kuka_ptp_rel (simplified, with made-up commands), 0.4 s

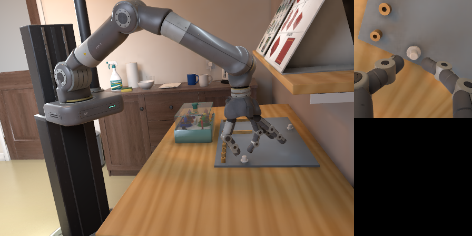R joints -12 55 10 68 -27 67 -52, 721 212 63, 1 2 -100, 56 83 2, 25, tips 0 -26 176, 30 122 159, 0 23 178, -30 124 157. Torso joints 702. Base. Camera 1184 -564 422, -67 69 -26, 73 68 -9

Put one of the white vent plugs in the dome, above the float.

PTP_REL {A1 -0.14, A2 0.80, A3 -0.03, A4 -0.04, A5 0.14, A6 -0.90, A7 0.48}
GRIP(25.5)
